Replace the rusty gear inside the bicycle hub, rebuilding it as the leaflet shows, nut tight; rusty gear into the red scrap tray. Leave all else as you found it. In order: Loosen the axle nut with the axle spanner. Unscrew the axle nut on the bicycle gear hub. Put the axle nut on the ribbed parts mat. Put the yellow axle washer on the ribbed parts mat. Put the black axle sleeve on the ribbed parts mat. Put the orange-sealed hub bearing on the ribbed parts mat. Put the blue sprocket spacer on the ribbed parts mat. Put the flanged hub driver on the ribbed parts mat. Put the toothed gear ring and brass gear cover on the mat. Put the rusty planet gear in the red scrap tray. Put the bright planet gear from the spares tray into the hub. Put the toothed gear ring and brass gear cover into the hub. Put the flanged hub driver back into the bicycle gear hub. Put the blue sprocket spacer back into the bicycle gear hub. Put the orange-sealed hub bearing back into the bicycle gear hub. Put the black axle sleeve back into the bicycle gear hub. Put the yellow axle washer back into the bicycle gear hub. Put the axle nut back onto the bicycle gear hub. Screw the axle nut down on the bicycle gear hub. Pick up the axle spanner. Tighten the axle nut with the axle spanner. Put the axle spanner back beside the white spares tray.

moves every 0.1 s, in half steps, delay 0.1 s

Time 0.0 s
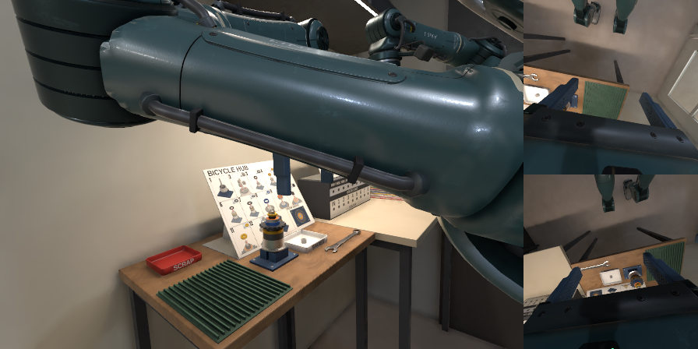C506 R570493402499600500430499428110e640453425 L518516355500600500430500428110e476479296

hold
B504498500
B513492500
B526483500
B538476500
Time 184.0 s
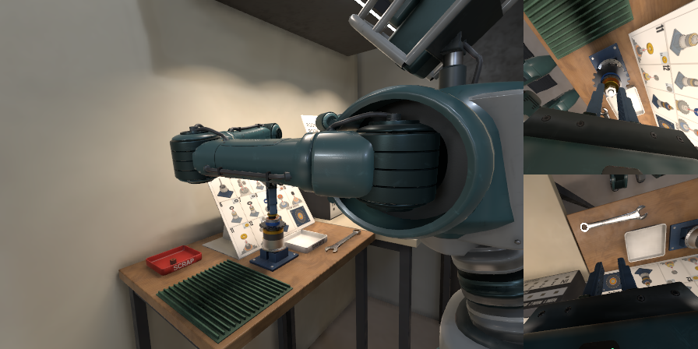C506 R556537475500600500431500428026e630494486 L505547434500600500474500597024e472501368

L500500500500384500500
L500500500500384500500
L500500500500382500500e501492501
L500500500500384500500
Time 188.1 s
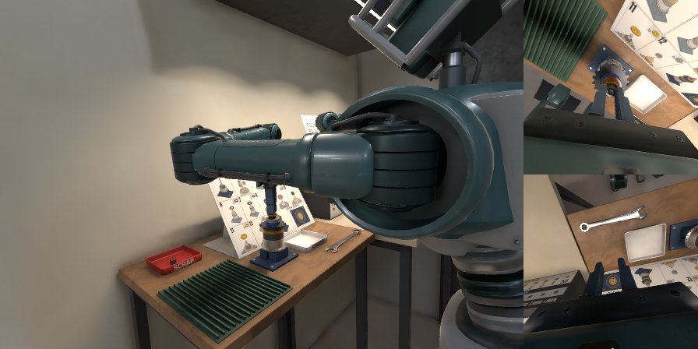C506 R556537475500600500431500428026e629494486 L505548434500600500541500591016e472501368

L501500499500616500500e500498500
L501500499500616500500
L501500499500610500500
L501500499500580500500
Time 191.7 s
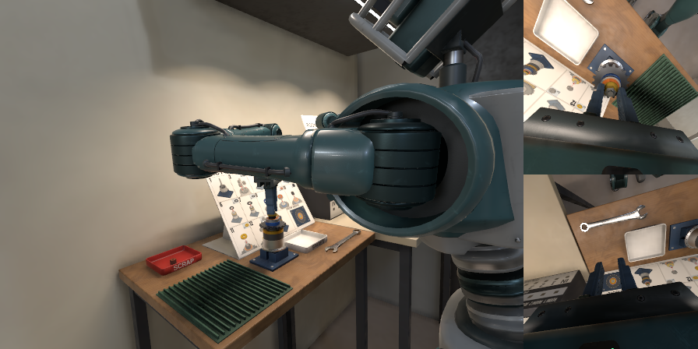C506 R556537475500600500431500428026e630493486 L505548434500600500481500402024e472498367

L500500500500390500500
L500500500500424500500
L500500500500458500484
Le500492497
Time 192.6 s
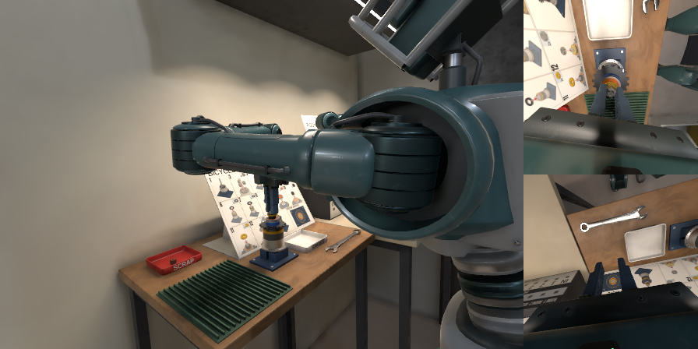C506 R556537475500600500431500428026e629494486 L505548434500600500550500413016e472497367

L500500500500592500500
L500500500500610500500
L500500500500610500500e499502499
L500500500500612500500
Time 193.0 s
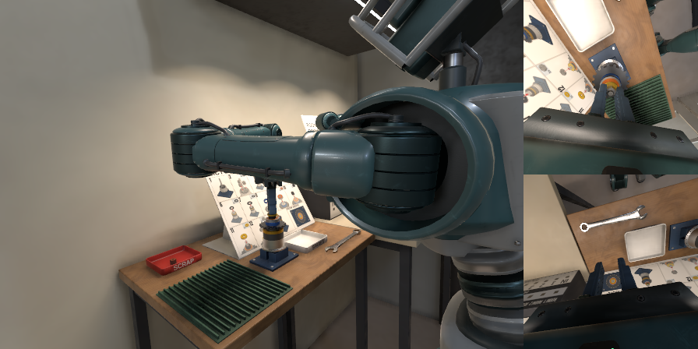C506 R556537475500600500431500428026e629494486 L505548434500600500499500400016e472498367

L500500500500612500500
L500500500500612500500
L500500500500612500500e500502500
L500500500500612500500
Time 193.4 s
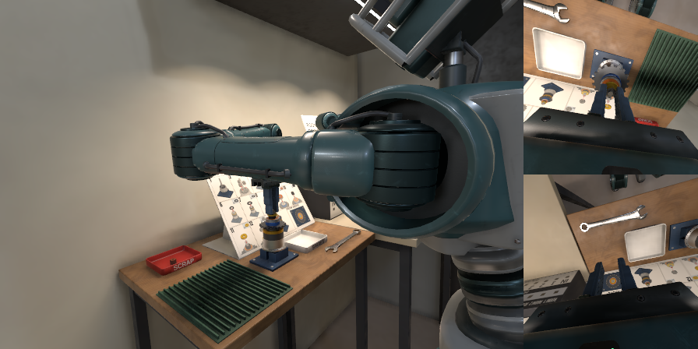C506 R556537475500600500431500428026e629494486 L505548434500600500426500433016e472499367

L500500500500612500500
L500500500500612500500e500504500
L500500500500612500500
L501500501500614500500
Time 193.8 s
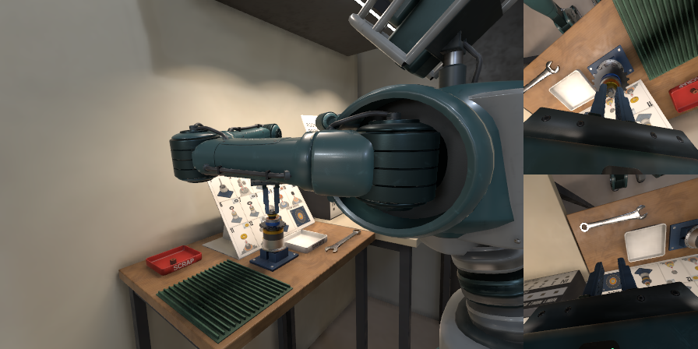C506 R556537475500600500431500428026e630494486 L505548434500600500400500509016e472500367

L501500501500614500500e500502500
L501500501500612500500
L501500501500610500500
L501500501501612499500e500498500
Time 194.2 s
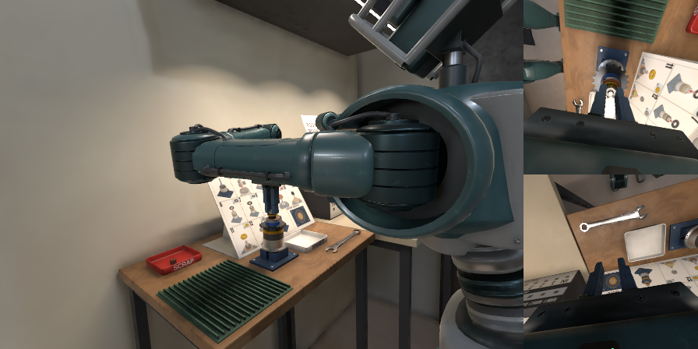C506 R556537475500600500431500428026e630494486 L505548434500600500440500580016e472501368

L503500500501612499500
L503500500500612500500
L501500499500612500500
L501500499501612499500
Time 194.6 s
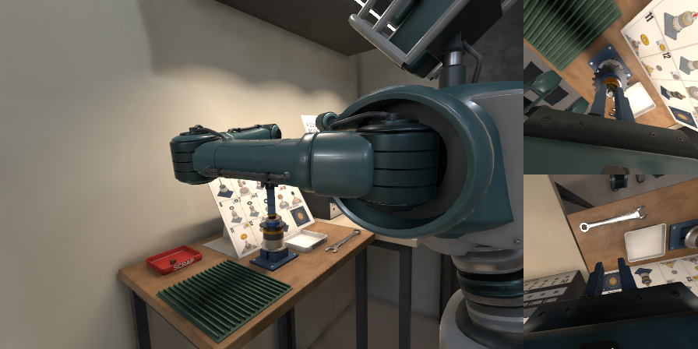C506 R556537475500600500431500428026e629494486 L505548434500600500518500598016e472501368

L501500499500612500500e500500500
L501500499500612500500
L501500499500608500500
L501500499500582500500
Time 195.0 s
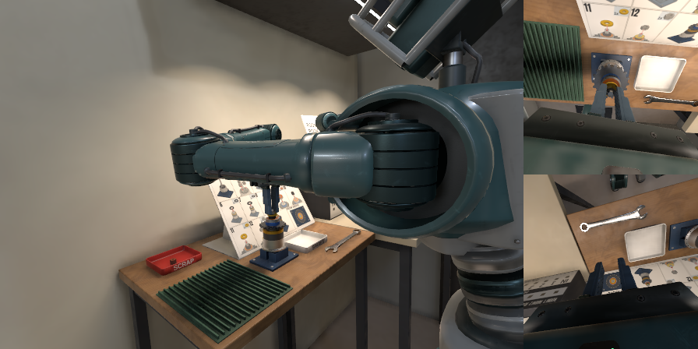C506 R556537475500600500431500428026e630494486 L505548434500600500585500553016e472502368

L501500499500552500500
L501500499500524500500e500496500
L501500499500508500500
hold
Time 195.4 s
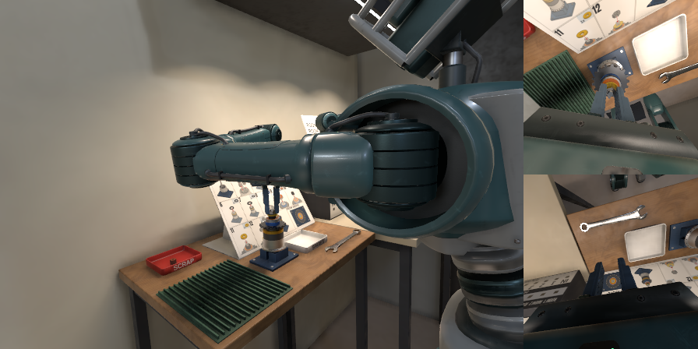C506 R556537475500600500431500428026e629494486 L505548434500600500599500514016e472502368

hold
L501500499500502500512
hold
L499500499500500500500
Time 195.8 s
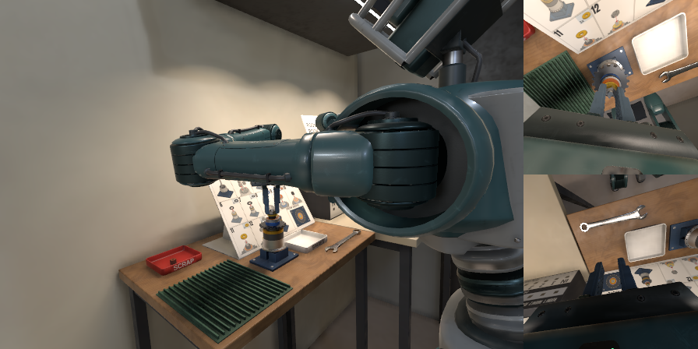C506 R556537475500600500431500428026e630493486 L505548434500600500599500513022e472502368

hold
L500496500
L500480500
R501502499500494500512 L497464497500500500540
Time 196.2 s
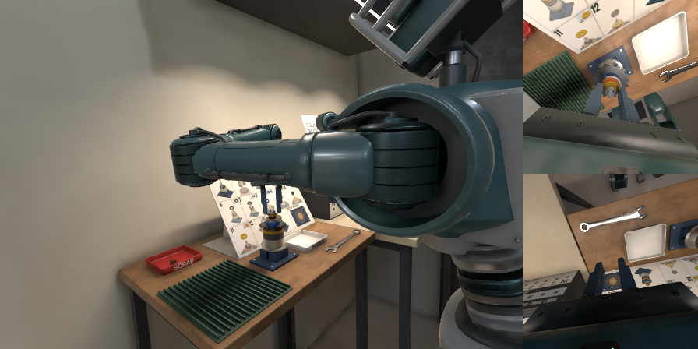C506 R556537475500600500431500428026e630493486 L505548434500600500599500513028e472502368

R510516490500468500500 L487462479500500500540
R520534480500440500500 L474468459500500500540
R529556472500426500500 L461478440500500500540
R534574469499422499500 L455486429500500500540e470494429
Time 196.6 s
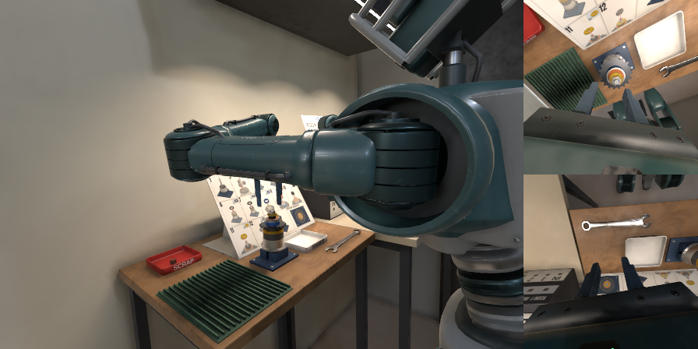C506 R558541473500600500449500414038e632495486 L502541430500600500599500513049e470499364

R534586469499422499500 L451492425500500500540e470498418
R529588472499422501500 L451494425499500499540e475498418
R521590479499422501500 L451496425499500499534
R516590485499424499500 L451498425
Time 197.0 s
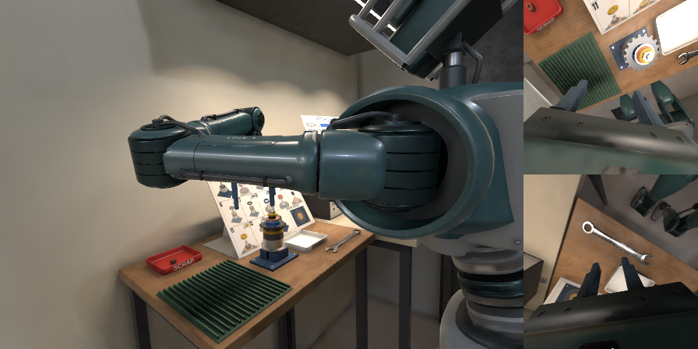C506 R565558467499600500504500400038e638503485 L492538414500600500599500513085e464498346

R510574490499424499500e500516500 L451500425
R504552496499424501500 L453500426
R501530499499442501500 L462500439
R501516499500462500500 L474502456
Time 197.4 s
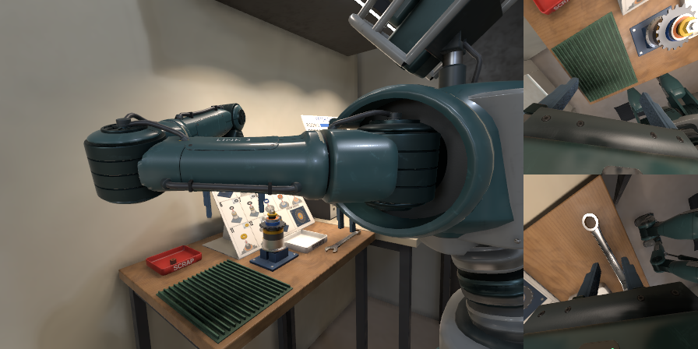C506 R567574465499600500557500418038e639507485 L482538398501600500599499513110e461500328

R499506501500480500500 L483500474
L490500487
hold
hold
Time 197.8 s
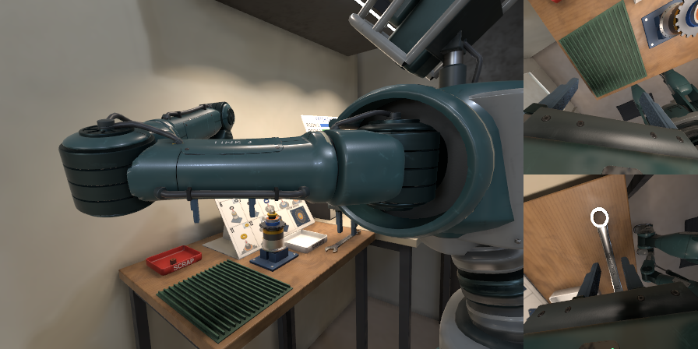C506 R567576465500600499571500430038e639508485 L478538391501600500599499513110e461501320

hold
R500518500
R499534501500500500493
R499528501
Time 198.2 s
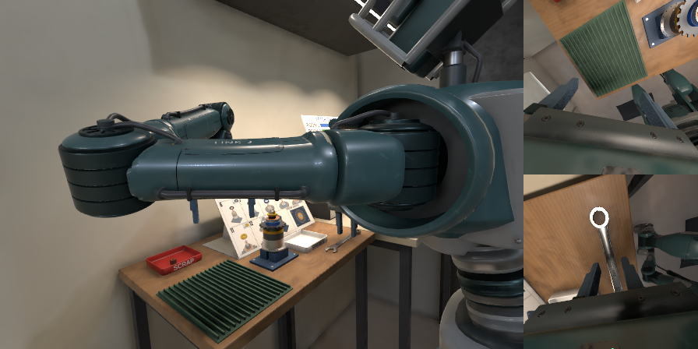C506 R567579465500600500571500430038e638509485 L478538391501600500599500513110e461501320

R499514501
hold
hold
R500500500500502500477
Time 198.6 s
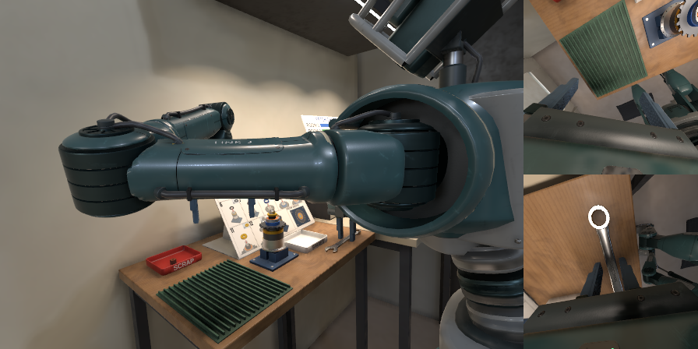C506 R567582465500600500571500430031e638510485 L478538391500600500599500513110e461501320

hold
hold
hold
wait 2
R500488500
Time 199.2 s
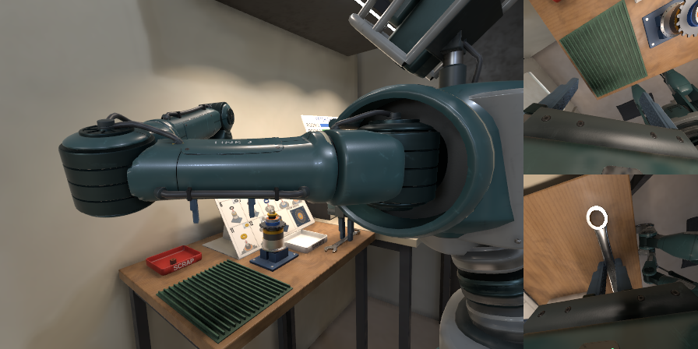C506 R567582465500600500571500429017e638510485 L478538391500600500599500513110e461501320

R501472499
R500444492500506500500
R497420486501512501500
R485414487501514499500
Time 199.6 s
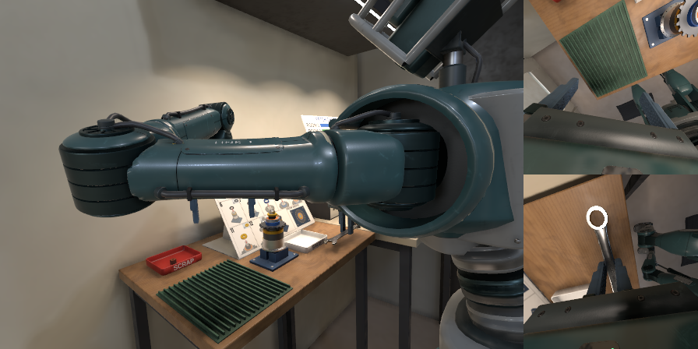C506 R567573464499600500568500427017e638508485 L478538391500600500599500513110e461501320

R468420490501516499500e462466510 Le500502500
R449430491500516500500
R436438492500514500500
R429450491500514500500
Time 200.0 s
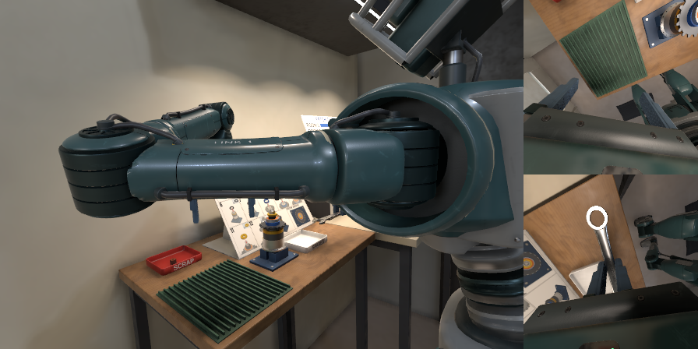C506 R559557462500600500560500420017e632502487 L478538391500600500599500513110e461501320

R425458489500516500500
R421464482500516500500
R422472475501514501500e417478492
R439482470501514501500e435480491
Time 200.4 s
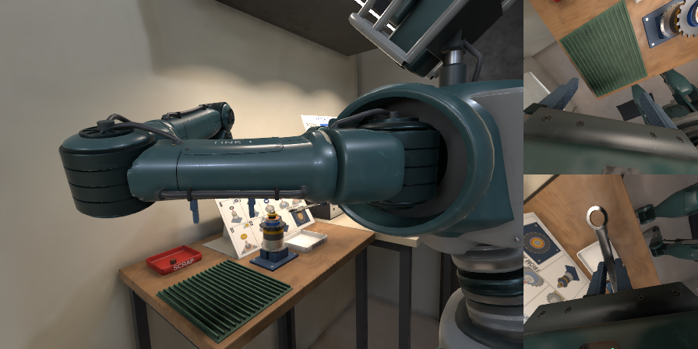C506 R542548458500600500550499414017e614498487 L478538391500600500599500513110e461501320

R459490470500514503500
R478496477500512503500
R492498486500508500500
R499500493
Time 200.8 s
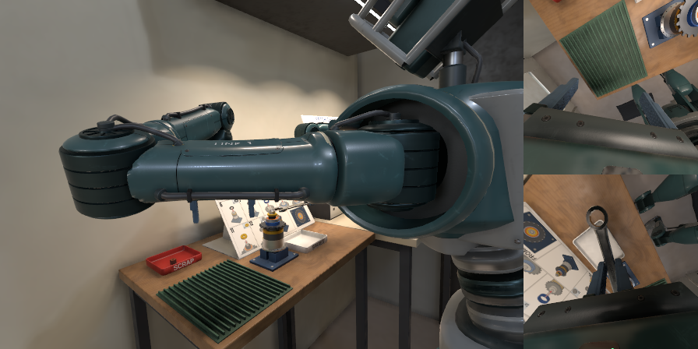C506 R535546453499600500542500409017e603495485 L478538391500600500599500513110e461501320

hold
R500500500
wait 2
R499498499
R496498496
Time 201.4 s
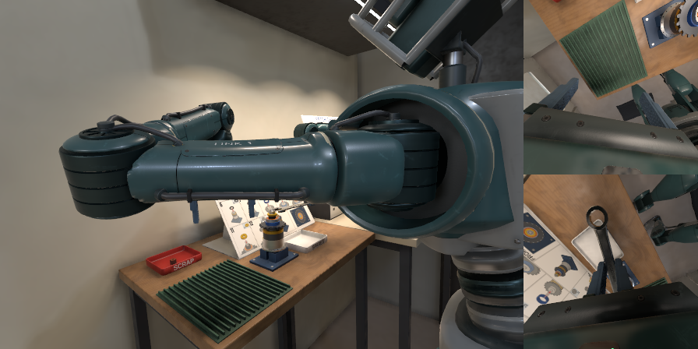C506 R534546452500600500541500409017e602495485 L478538391501600500599500513110e461501320

R494498494
R494500494
R493502496
R493506496
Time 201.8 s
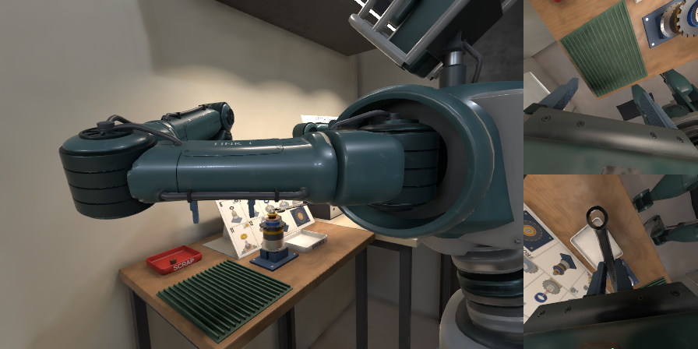C506 R533546451500600500541500409017e600495485 L478538391501600500599500513110e461501320

R492504494
R493502493
R490500493
R487500490
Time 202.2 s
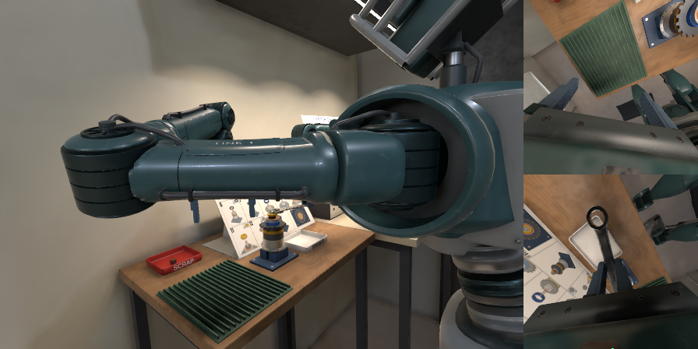C506 R532547450500600500541500409017e599495485 L478538391500600500599500513110e461501320

R485498487
R486498489
R490498493
R493500496
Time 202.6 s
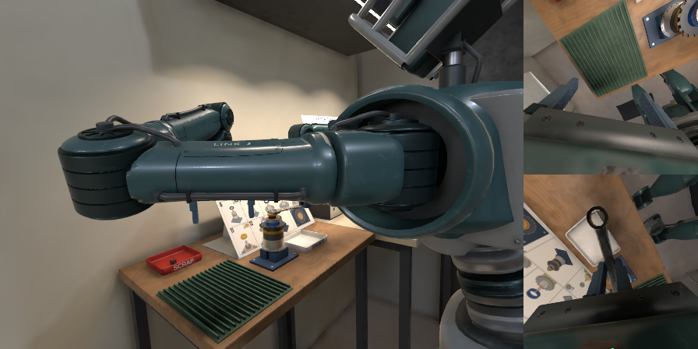C506 R530547448500600500541500409017e596495484 L478538391501600500599500513110e461501320

R494500497
hold
hold
R503500492500510503500
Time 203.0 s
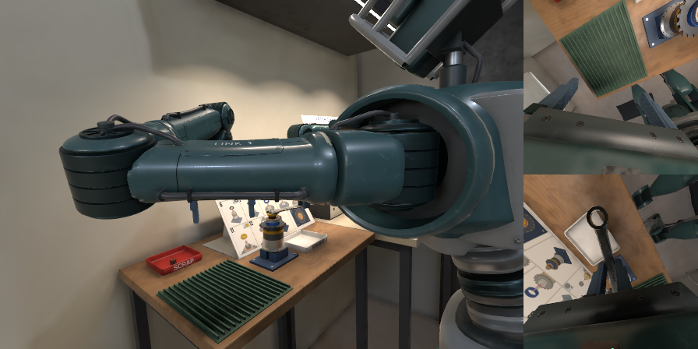C506 R529547447500600500542500409017e595495483 L478538391500600500599500513110e461501320

R509498483500520503500
R509498477500526500500
R509498475500528500500
R507500473500530500500
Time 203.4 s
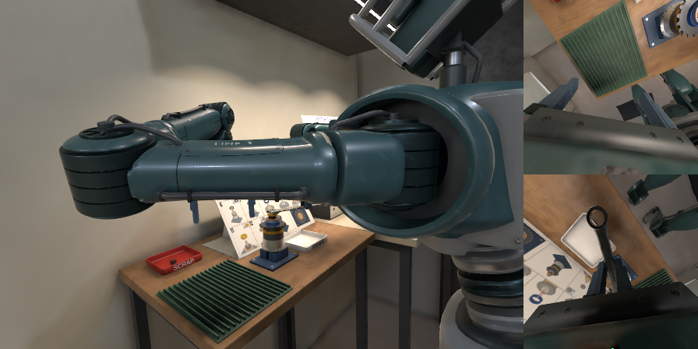C506 R531547444500600500528500404017e595494483 L478538391500600500599500513110e461501320

R506500472500530500500e489490494
R503500472500530500500e489488494
R502500470499530501500
R500500475499526501500
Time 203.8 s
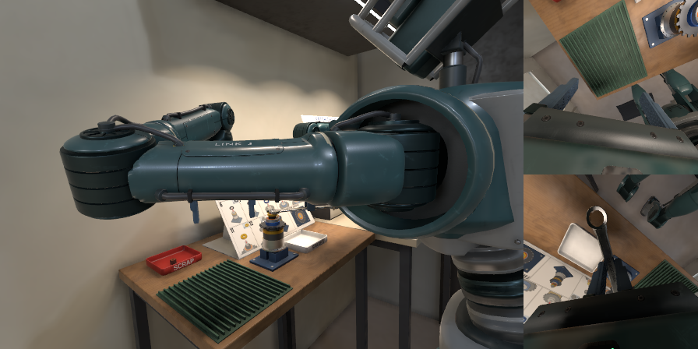C506 R532547438500600500507500400017e593493482 L478538391500600500599500513110e461501320

R499500476499524501500
R499500479499520501500
R497500483499516501500
hold
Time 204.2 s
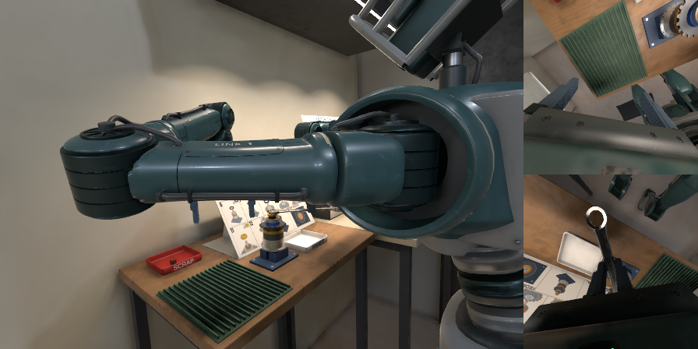C506 R532547434500600501493501400017e591492481 L478538391500600500599500513110e461501320

R497502494
hold
hold
R497500491499506501500
R496500490499508501500
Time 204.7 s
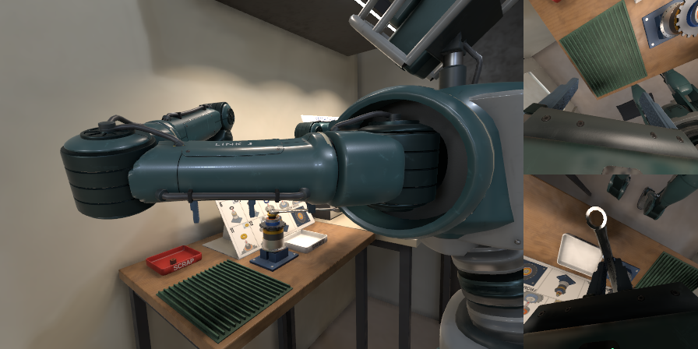C506 R532547434499600501491500400017e590492481 L478538391500600500599500513110e461501320

R496502490497508500500
R496502490497506500500
hold
hold
R497502500497494500500
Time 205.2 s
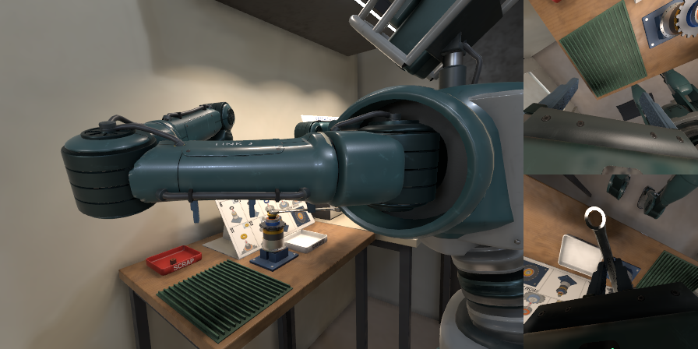C506 R532546433500600501489501401017e590492481 L478538391500600500599500513110e461501321

R500502508497486500500
R506502511499488501500
R515500510
R534500509
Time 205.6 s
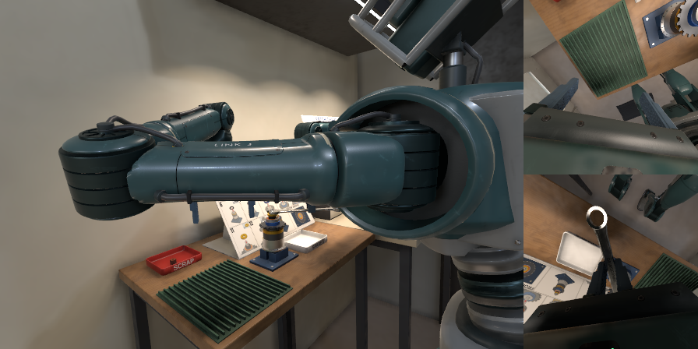C506 R532547435499600500495500400017e591493482 L478538391501600500599499513110e461501320

R549500513500498500500
R563502536499484499500
R572506559499470499500e599510521
R577516564499464499500e606514514
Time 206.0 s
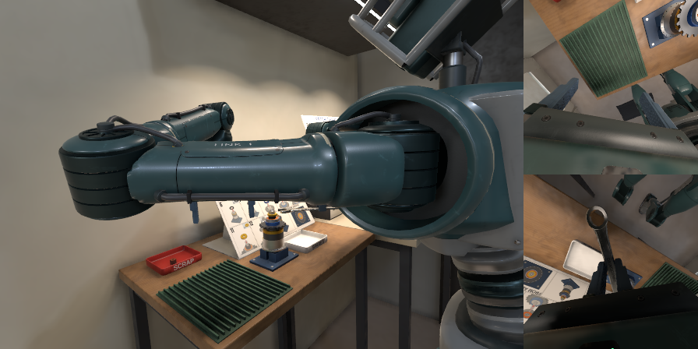C506 R542547439499600500501500400017e602494485 L478538391501600500599499513110e461501320

R574522556501464499500
R570532549501462499500
R563540544499462499500
R555550539499464499500
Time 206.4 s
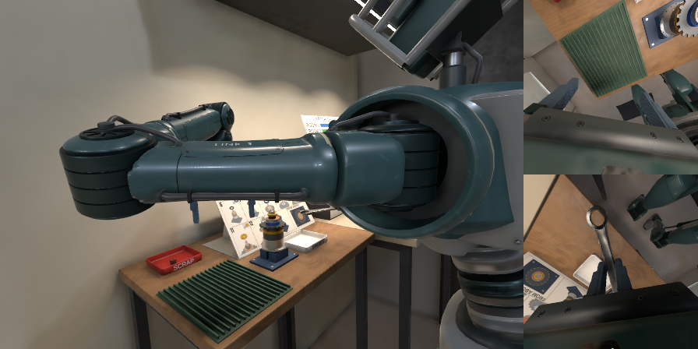C506 R558552452499600500528500404017e625498487 L478538391501600500599499513110e461501320

R545558534500464500500
R531566531500462500500
R517572528500462500500
R501572527500464500500
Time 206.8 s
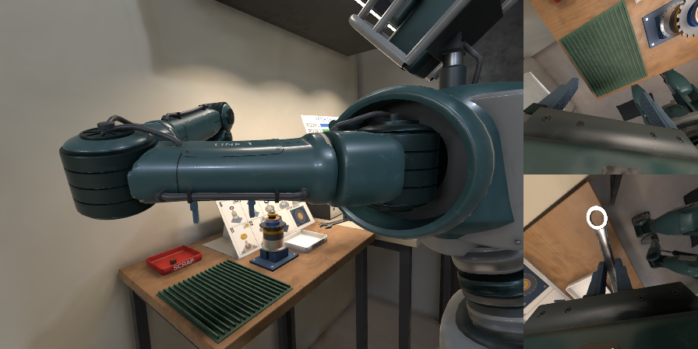C506 R568565460500600500553500415017e639504485 L478538391501600500599500513110e461501320

R490566524500466500500e491516503
R490550515499478501500e487512501
R496534504e492510500
R499520499501500501500e499504501
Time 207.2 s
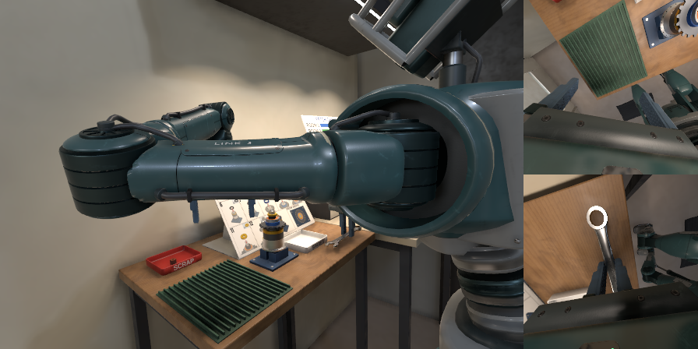C506 R567579465500600500571500430017e638509485 L478538391501600500599500513110e461501320

R500510500501500501511
R500502500500500500500
R500500500
hold
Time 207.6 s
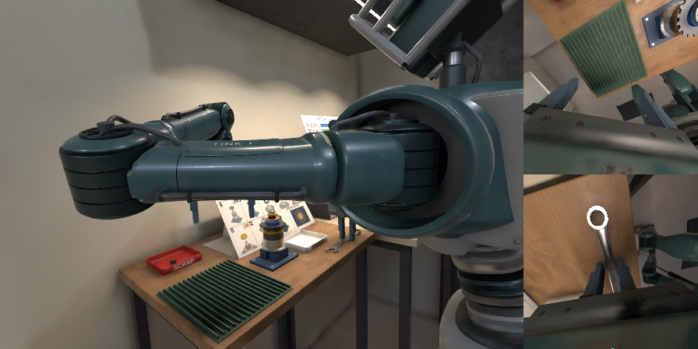C506 R567582465500600500571500430028e638509485 L478538391500600500599500513110e461501320

hold
hold
R500482500
R500460500
R499444501
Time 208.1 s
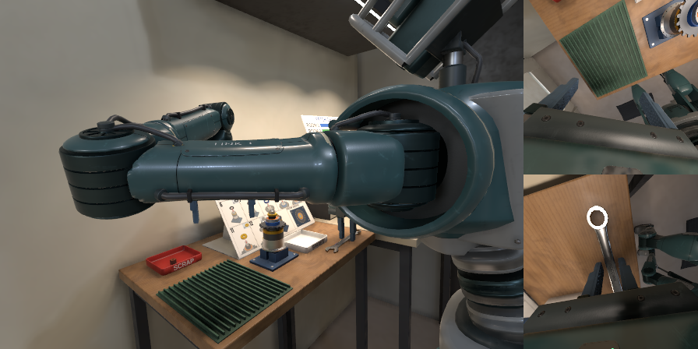C506 R567580465500600500571500430028e638509485 L478538391500600500599500513110e461501320

R496434504500500500540
R490424510500500500540
R484418515500500500540
R479414521500500500540
